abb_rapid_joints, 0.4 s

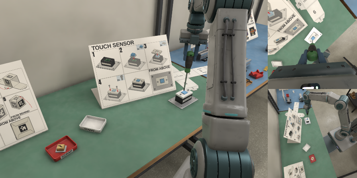R joints 58 31 -1 78 1 73 1, 360 -478 239, -1 3 -100, -87 -50 -1, 32. Torso joints 460. Base. Camera 29 373 636, 50 -67 -54, -79 -61 2
MoveAbsJ [57.7,30.8,-0.5,77.6,0.8,73.3,1.4], vmax, fine, tool0;
g_MoveTo 31.5;
Set_torso [460.0];
Set_base [0.0,0.0,0.0];

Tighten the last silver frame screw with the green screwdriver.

MoveAbsJ [65.8,32.0,11.5,76.0,-6.8,73.9,-46.2], vmax, fine, tool0;
g_MoveTo 25.7;
Set_base [0.1,-0.1,0.0];
